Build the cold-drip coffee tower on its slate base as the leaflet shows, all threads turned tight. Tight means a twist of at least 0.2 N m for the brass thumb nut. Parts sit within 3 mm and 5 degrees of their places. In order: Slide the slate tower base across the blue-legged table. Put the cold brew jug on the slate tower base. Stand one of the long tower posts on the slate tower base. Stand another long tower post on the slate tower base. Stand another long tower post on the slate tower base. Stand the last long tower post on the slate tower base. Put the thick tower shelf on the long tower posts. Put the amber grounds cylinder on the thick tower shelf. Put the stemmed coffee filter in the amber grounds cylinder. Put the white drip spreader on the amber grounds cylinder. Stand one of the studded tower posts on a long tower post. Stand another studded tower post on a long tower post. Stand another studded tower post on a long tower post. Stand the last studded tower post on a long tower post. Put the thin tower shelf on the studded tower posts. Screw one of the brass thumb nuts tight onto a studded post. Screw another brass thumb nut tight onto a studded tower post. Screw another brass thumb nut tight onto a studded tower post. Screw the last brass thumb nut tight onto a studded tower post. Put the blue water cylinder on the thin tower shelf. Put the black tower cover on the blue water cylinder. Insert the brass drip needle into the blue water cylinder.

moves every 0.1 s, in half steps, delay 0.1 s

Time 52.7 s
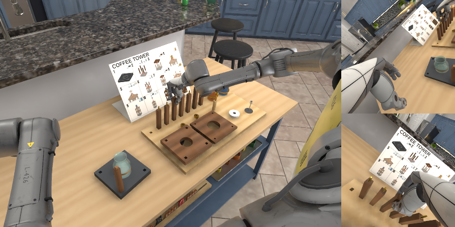C541 R507674477500600500434500575003t516536634i518565635m507547577r489544568e613614463 L412644362500600500528500404060t512487634i526411635m507411635r489456571e462596261

R502428498t502521493m500500497r500500497
R502414498t502521493m500500497r500500497e493458522
R502408500t502521492m500500497r500501497e491452524
R500408500t502521492m500500497r500501497e489454520
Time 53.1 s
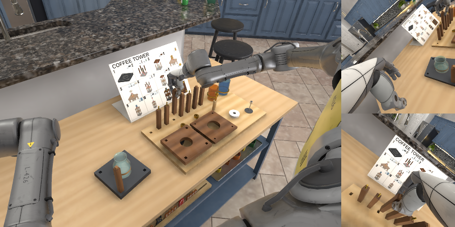C541 R507659476500600500434500575003t516536634i517564635m507547573r489544564e614606467 L412643362500600500528500404060t512487634i526411635m507411635r489456571e462596261

R500408498t502521492m500500497r500501497e487456518
R498408494t502521493m500500497r500501498e483458515
R489414482t502521493m500501497e470464511
R473426467t502521493r500501499e454476505
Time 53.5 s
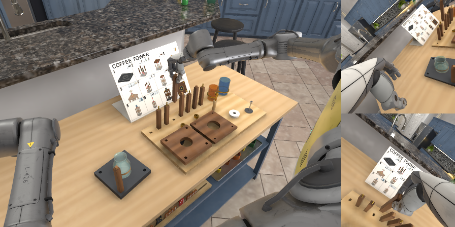C541 R506640476500600500434500575003t516536634i517564635m507547569r489545561e612597470 L412643362500600500528500404060t512487634i526411635m507411635r489456571e462596261

R454450446500498500500t502521492e432492496
R438478430500496500500t502521492e416506485
R431498420500496498500t502521492
R429506418500494498500t502521493
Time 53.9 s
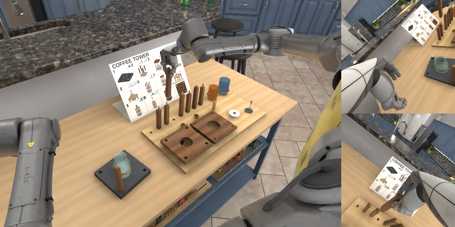C541 R496632464500600500433500574004t516536634i517565635m507548568r489546560e596597468 L412643362500600500528500404060t512487634i526411635m507411635r489456571e462596261

R431510418t502521493
R431510418500496502500t502521493
R431512418500496502500t502521492e415512457
R431512418500496502500t502521492e415506453
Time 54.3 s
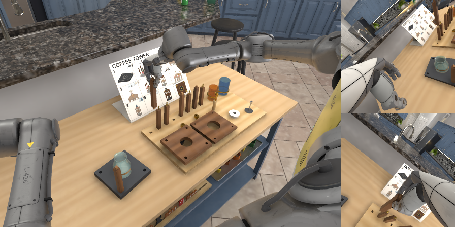C541 R480635447500600500430500572004t516536634i517565635m507548568r489546560e578601460 L412644362500600500528500404060t512487634i526411635m507411635r489456571e462596261

R431512418500494502500t502521492
R431512418t502521492
R431510420500496502500t502521493
R431510420500496500500t502520493
